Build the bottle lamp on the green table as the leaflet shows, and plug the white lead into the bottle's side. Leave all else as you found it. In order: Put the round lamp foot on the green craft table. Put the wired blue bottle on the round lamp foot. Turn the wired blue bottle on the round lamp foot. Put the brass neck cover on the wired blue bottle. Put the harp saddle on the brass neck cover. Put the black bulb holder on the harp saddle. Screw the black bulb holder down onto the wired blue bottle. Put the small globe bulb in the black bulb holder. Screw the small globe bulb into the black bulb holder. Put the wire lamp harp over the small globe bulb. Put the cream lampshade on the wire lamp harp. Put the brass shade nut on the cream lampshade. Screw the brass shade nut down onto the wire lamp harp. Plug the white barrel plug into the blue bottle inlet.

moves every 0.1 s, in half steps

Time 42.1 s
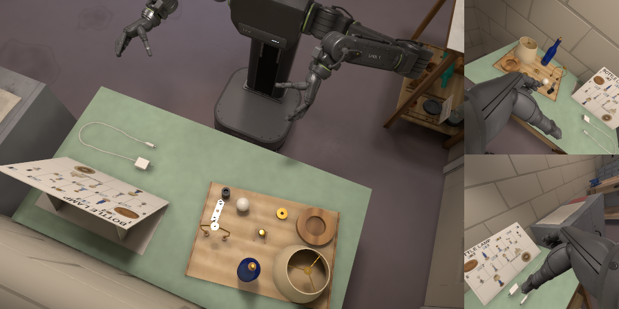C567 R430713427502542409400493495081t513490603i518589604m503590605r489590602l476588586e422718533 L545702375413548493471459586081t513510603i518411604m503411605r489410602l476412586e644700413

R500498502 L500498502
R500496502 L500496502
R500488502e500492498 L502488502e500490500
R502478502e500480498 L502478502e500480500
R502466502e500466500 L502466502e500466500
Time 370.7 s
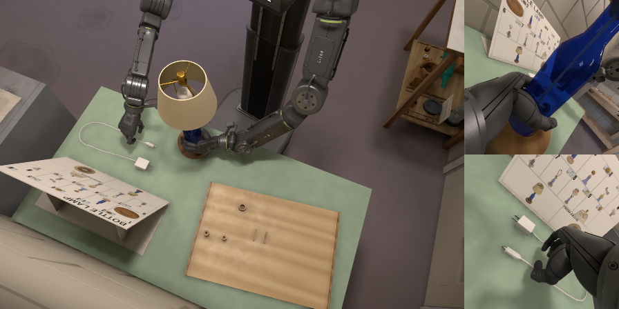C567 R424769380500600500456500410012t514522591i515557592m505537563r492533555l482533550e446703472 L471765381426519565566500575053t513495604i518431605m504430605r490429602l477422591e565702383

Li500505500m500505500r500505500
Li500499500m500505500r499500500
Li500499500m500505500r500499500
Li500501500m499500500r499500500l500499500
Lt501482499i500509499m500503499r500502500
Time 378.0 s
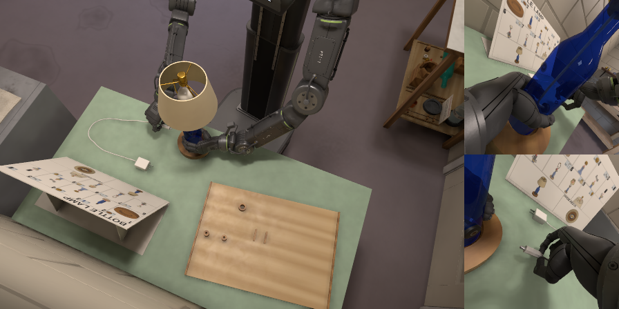C567 R445771393500600500434500425000t513530589i517545591m505538552r491536547l482535542e468711484 L471765380426519565566501575041t512489603i517436604m504435605r489431602l477421590e565702383

R543484537500530502500e541504525
R540490521500522500500e519502513
R542494505e510502500
R537498493t502509496i502491495e504502491
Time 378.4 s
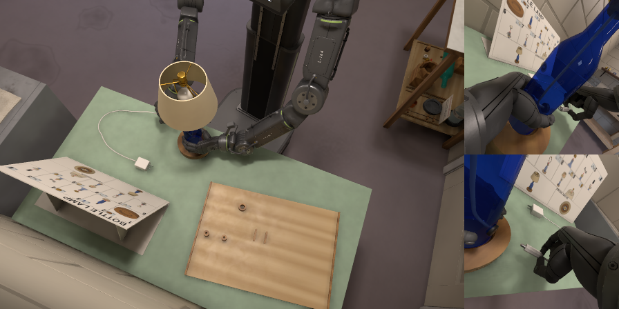C567 R452769397500600499424500435000t514531590i516545591m505538552r491536547l482535542e473712487 L471765380426519565566501575041t512489603i517436604m504435605r489431602l477421590e565702383

R528500487t502506498i501494497e499500486
R519502491e496500487
Re497500492
hold
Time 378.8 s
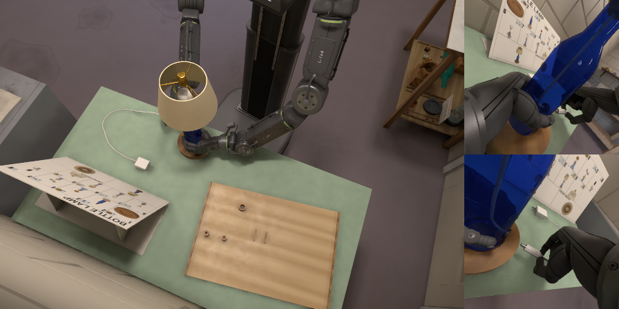C567 R456769395500600500424500436000t514530590i516545592m505538552r491536547l482535542e473712486 L471765380426519565566501575041t512489603i517436604m504435605r489431602l477421590e565702383

hold
R505500493498500498500
R510500486497502496500e494500487
R515500483497502496500e489500484
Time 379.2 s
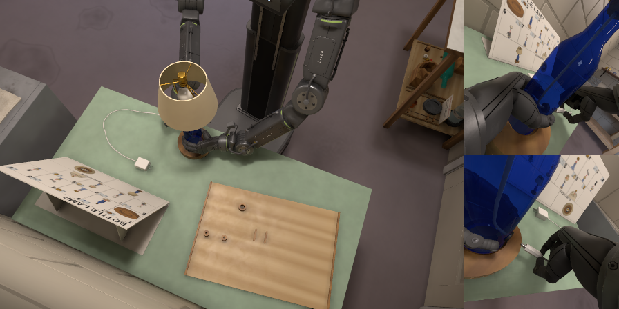C567 R457769394501600499423500436000t514530590i516545592m505538552r491536547l482535542e473712485 L471765380426519565566501575041t512489603i517436604m504435605r489431602l477421590e565702383

R516500485497502496500e487498484
R514500487e493500485
R512500490e498500488
R511500492
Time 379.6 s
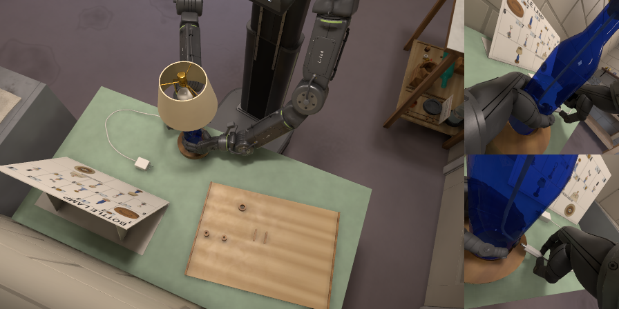C567 R459769391502600498423500436000t514530590i516545592m505538552r491536547l482535542e471712482 L471765380426519565566501575041t512489603i517436604m504435605r489431602l477421590e565702383

R509498494 L498500502
R509498494
R509498494 Lt503464490i500519497m500513496l501499500
R509498494 L497498505
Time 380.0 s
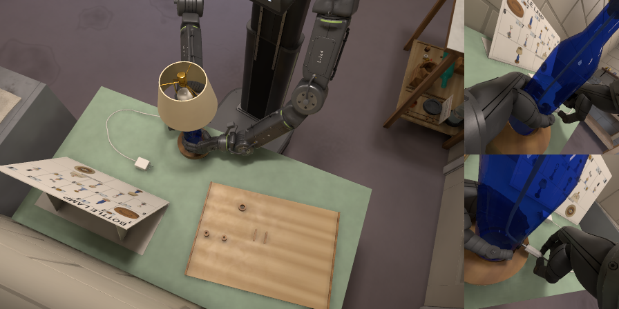C567 R460769390502600498423500436000t513530590i516546592m505538552r491536547l482535542e472712481 L471765380426519564566501575041t513489603i518435605m504435605r489431602l477421590e564702383

R509498494t502508496i502492495
R507498495t502509495i502490494 Lt502463490m500512496r500507499l500501500
Rt503511494i502489493 Ll500507502
R506498497t503512494i501488492
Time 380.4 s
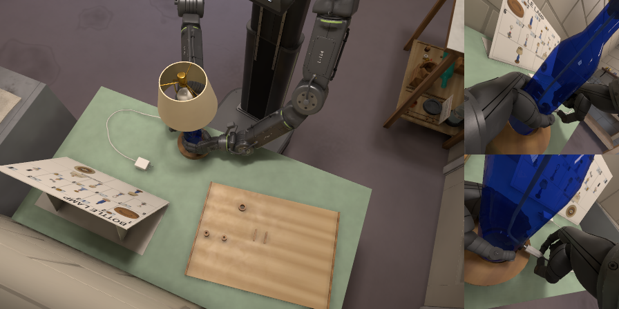C567 R461770390502600498423501437000t513531590i516546592m505538552r491536547l482535542e472712481 L471765380426519564566500575041t513489603i518435605m504435605r489431602l477424591e565702383

Rt503513493i502487491
Ri503486491
hold
R506498499
R510496498 L495498507
